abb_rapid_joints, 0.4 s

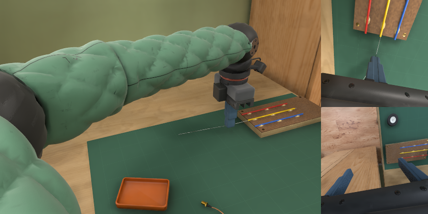R joints 116 62 -102 100 -76 99 -141, 752 -426 1017, 0 0 -100, 0 100 0, 110. L joints 97 16 -99 85 97 -83 152, 829 -92 813, 0 0 -100, -99 11 0, 0. Torso joints 478. Camera 381 264 1202, 80 -30 -52, -38 -92 -6
T_ROB_R: MoveAbsJ [116.0,61.5,-101.6,100.3,-76.2,98.7,-141.3], vmax, fine, tool0;
T_ROB_R: g_MoveTo 110.0;
T_ROB_L: MoveAbsJ [96.9,16.1,-99.4,84.9,96.9,-82.8,151.6], vmax, fine, tool0;
T_ROB_L: g_MoveTo 0.0;
Set_torso [477.9];

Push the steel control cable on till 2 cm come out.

T_ROB_R: MoveAbsJ [116.0,61.5,-101.7,100.4,-76.3,98.6,-141.3], vmax, fine, tool0;
T_ROB_L: MoveAbsJ [97.1,14.5,-99.8,83.9,97.3,-82.5,153.6], vmax, fine, tool0;
T_ROB_L: g_MoveTo 0.3;
